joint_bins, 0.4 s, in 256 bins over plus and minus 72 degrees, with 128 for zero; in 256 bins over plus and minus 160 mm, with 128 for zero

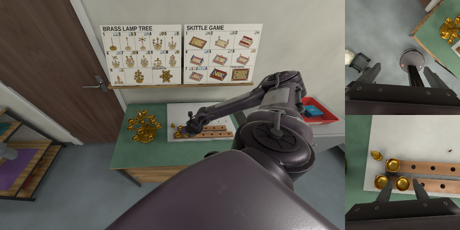R joints 76 82 -123 116 -29 -39 136, 377 -388 74, 36 -19 -91, -47 -88 0, 52. L joints 161 38 -136 111 -81 50 144, 415 231 503, 0 0 -100, 0 -100 0, 110. Torso joints 846. Base. Head -39 50. Camera 114 -49 753, 50 -40 -77, -62 -78 0

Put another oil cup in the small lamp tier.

122 121 126 122 137 128 127 120 128 128 128 128 128 128 128 255 128 128 128 128 128 128
